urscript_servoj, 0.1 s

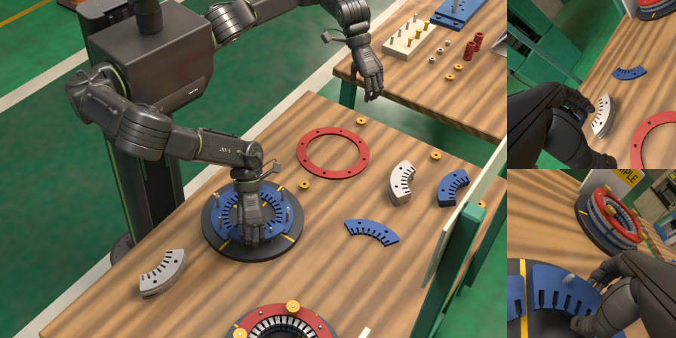R joints 111 11 -131 108 69 -73 137, 500 -67 56, 0 0 -100, 82 -58 0, 39, tips 13 13 104, 18 65 105, 3 65 105, -12 62 102, -23 60 92. L joints 138 88 -122 118 90 -68 14, 454 359 238, 1 0 -100, -95 30 -1, 58, tips 12 -4 105, 18 -75 105, 3 -75 105, -11 -75 102, -23 -76 91. Torso joints 714. Base. Camera 1113 -652 1172, -50 47 -72, 69 72 -1
servoj([1.9420, 0.1863, -2.2914, 1.8844, 1.2081, -1.2789, 2.3862]) # right
rq_move(132) # right
set_thumb([0.013, 0.013, 0.104]) # right
set_index([0.018, 0.065, 0.105]) # right
set_middle([0.003, 0.065, 0.105]) # right
set_ring([-0.012, 0.062, 0.102]) # right
set_little([-0.023, 0.060, 0.092]) # right
servoj([2.4147, 1.5413, -2.1219, 2.0607, 1.5771, -1.1820, 0.2420]) # left
rq_move(70) # left
set_thumb([0.012, -0.004, 0.105]) # left
set_index([0.018, -0.075, 0.105]) # left
set_middle([0.003, -0.075, 0.105]) # left
set_ring([-0.011, -0.075, 0.102]) # left
set_little([-0.023, -0.076, 0.091]) # left
set_torso([0.714])
set_base([0.000, 0.000, 0.0000])

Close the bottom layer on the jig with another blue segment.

servoj([1.9259, 0.1815, -2.2973, 1.8762, 1.1945, -1.2751, 2.3933]) # right
rq_move(178) # right
set_thumb([0.013, 0.041, 0.097]) # right
set_index([0.017, 0.049, 0.102]) # right
set_middle([0.003, 0.056, 0.103]) # right
set_ring([-0.011, 0.058, 0.102]) # right
servoj([2.4145, 1.5418, -2.1220, 2.0604, 1.5773, -1.1819, 0.2412]) # left
set_thumb([0.013, -0.004, 0.105]) # left
set_ring([-0.011, -0.076, 0.102]) # left
set_little([-0.024, -0.077, 0.091]) # left
set_base([0.000, 0.000, -0.0002])
